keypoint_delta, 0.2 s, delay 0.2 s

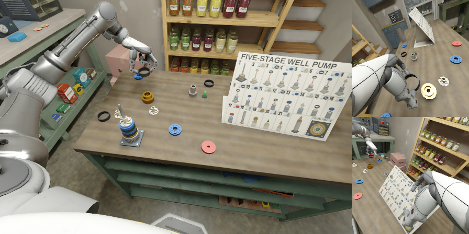R 468 159 314, -28 96 -7, -24 0 97, 38, tips 13 14 127, 17 88 129, 7 47 80, -11 43 71. L -139 380 582, 4 97 -24, -97 -2 -25, 30, tips 14 -18 124, 17 -80 124, 7 -49 68, -11 -47 60. Base. Camera 511, 0 76 65, 100 0 0

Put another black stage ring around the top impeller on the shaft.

R500500500501500495499500504t500500500m500500500r500500499 L496461414499499505472499483t501489498i501510497m500500500r500500500 B500500500
